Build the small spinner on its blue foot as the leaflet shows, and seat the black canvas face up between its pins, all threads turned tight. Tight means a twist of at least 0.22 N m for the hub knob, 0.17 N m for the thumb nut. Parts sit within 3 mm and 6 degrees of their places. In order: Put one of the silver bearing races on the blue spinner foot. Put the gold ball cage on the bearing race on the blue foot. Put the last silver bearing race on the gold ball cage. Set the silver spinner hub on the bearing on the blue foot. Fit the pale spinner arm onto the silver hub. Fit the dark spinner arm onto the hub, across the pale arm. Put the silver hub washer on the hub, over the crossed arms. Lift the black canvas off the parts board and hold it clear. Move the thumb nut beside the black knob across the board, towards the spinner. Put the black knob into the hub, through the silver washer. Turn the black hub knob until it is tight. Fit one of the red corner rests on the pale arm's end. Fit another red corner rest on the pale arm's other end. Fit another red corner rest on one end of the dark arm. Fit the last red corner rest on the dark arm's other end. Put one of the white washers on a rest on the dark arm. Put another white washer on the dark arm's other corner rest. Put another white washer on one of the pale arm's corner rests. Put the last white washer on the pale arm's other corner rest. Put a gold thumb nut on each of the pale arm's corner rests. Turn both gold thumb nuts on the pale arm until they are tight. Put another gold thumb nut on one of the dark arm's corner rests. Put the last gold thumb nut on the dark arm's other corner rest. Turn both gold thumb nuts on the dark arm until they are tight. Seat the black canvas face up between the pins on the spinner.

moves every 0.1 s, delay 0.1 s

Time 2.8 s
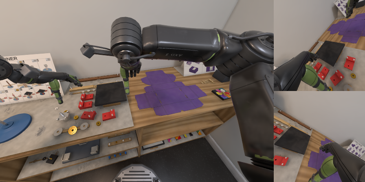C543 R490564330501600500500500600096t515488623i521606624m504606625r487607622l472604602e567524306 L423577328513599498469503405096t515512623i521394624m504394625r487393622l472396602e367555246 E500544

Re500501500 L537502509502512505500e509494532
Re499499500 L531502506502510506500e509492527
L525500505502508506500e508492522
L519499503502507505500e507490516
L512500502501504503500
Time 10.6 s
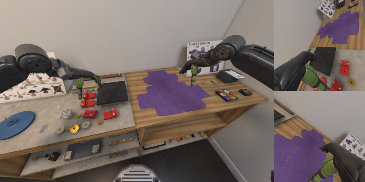C543 R572578358500600500485500599096t515488623i521606624m504606625r487607622l472604602e620547276 L441577334500600499448500415096t515512623i521394624m504394625r487393622l472396602e372550266 E500544

R498498499 L498500499501500500500 B501504563
B501505569
B501505571
B501505571
B501504566
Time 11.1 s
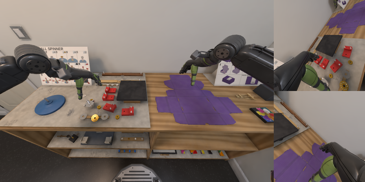C543 R572577358500600500485500599096t515488623i521606624m504606625r487607622l472604602e621547276 L441578333500600500448500415096t515512623i521394624m504394625r487393622l472396602e372550265 E500544

L501498499 B501504558
B501503548
B501502535
L501499499 B501502521
hold
